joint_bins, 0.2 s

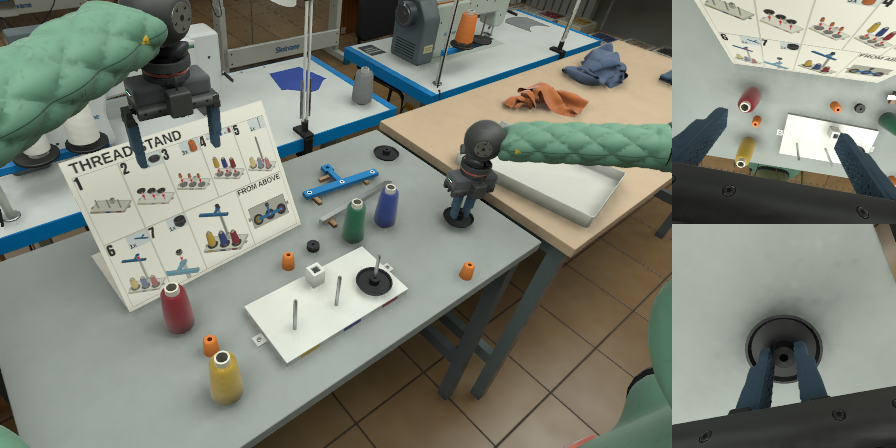R joints 109 77 -120 114 -91 78 -124, 646 -506 30, 0 0 -100, -34 -94 0, 22. L joints 109 35 -91 95 -74 98 -120, 795 111 329, 0 0 -100, 0 -100 0, 110. Torso joints 544. Base. Camera 164 304 745, 57 -48 -67, -59 -80 8

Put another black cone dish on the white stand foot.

132 126 134 134 133 136 136 39 128 128 128 128 128 128 128 255 128 128 128 128
